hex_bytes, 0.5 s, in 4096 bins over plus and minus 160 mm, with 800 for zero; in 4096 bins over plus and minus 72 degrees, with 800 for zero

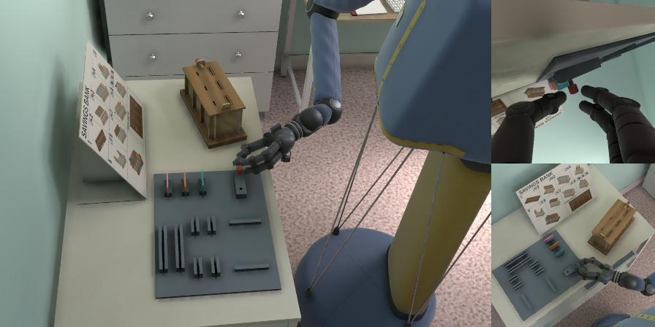R 70 1246 1181, -78 12 -62, 53 -41 -74, 23, tips 0 -23 177, 15 23 178, -15 22 178. Camera 2110, 4 73 69, 100 -6 0

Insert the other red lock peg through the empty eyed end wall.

80D7FC896800800800DA98008207FA8007EC8008007E07F9
